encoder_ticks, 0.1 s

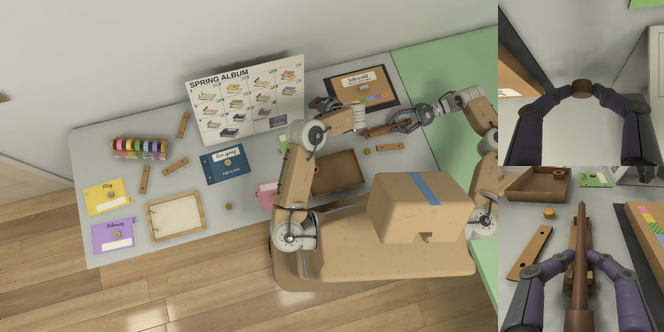R joints 89 36 -104 51 -64 70 101, 449 -213 29, -19 87 -45, 98 22 0, 12, tips 0 -15 147, 0 14 148. L joints 114 -8 -118 76 -69 -11 97, 560 81 51, 60 14 -79, -21 98 1, 21, tips 0 21 145, 0 -17 145. Torso joints 388. Base. Camera 1 400 1264, 24 -2 -97, -5 -100 1
3065,2462,859,2632,1317,2849,3201,12,0,-15,147,0,14,148,3341,1956,701,2913,1264,1921,3149,21,0,21,145,0,-17,145,388,0,0,2048

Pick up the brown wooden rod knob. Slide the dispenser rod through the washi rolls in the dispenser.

3066,2462,860,2632,1317,2848,3201,0,0,11,132,0,-24,123,3341,1956,701,2914,1264,1921,3150,6,0,2,137,0,10,132,388,0,0,2048
